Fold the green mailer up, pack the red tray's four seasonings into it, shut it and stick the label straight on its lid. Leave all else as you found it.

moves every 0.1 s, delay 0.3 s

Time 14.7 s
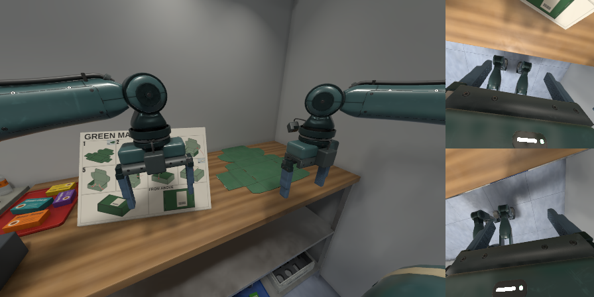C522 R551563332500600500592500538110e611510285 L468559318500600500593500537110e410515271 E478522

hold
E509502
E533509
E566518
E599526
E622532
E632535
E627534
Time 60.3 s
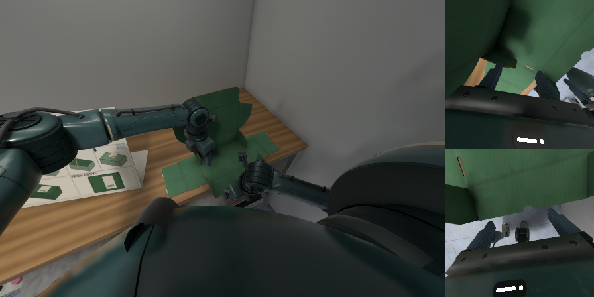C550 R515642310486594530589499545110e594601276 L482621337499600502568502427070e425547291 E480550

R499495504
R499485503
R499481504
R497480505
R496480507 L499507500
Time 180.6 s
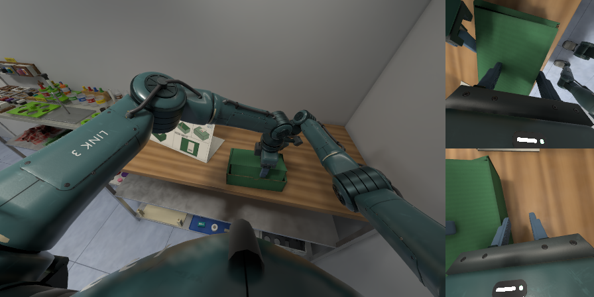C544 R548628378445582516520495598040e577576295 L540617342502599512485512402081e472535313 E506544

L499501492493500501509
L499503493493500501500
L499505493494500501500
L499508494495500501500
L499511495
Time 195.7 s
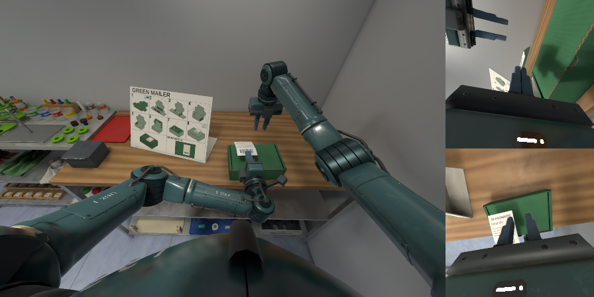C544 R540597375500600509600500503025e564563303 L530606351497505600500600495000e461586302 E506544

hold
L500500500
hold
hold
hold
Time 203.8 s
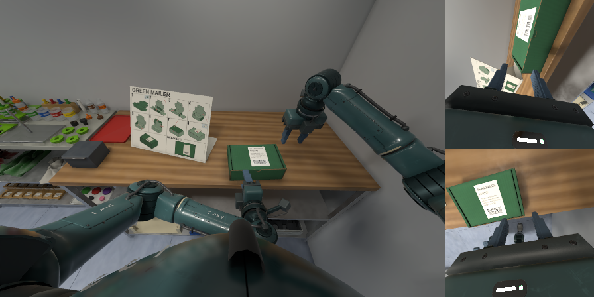C544 R564595353500599514600500503050e603563287 L521612328498531595501595469050e450593298 E506544

hold
hold
hold
hold
hold
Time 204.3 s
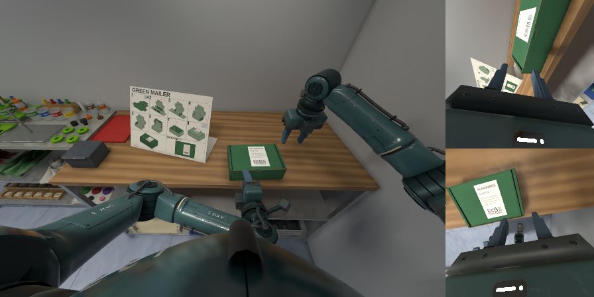C544 R564595353500599514600500503050e603563287 L521612328498531595501595469050e450593298 E506544

done
